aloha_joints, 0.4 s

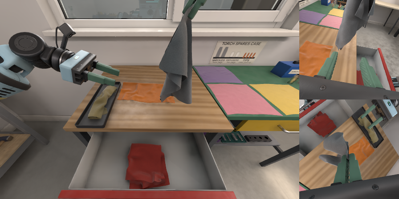R joints 161 24 -82 65 129 -99 82, 542 -89 1143, 1 47 -89, 44 79 42, 4. L joints 125 53 -74 98 143 -57 123, 545 117 979, 0 -93 -37, -100 2 -3, 48. Torso joints 242. Base. Head 0 42. Camera 247 0 1148, 74 0 -67, 0 -100 0
[2.182, 0.926, -1.296, 1.718, 2.491, -0.991, 2.147, 0.44, 2.805, 0.426, -1.435, 1.141, 2.258, -1.726, 1.431, 0.03, 0.242, 0.000, 0.000, 0.000, -0.002, 0.733]

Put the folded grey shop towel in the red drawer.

[2.192, 0.920, -1.286, 1.712, 2.499, -0.992, 2.158, 0.44, 2.756, 0.474, -1.376, 1.190, 2.269, -1.664, 1.706, 0.00, 0.242, 0.000, 0.000, 0.000, -0.002, 0.734]
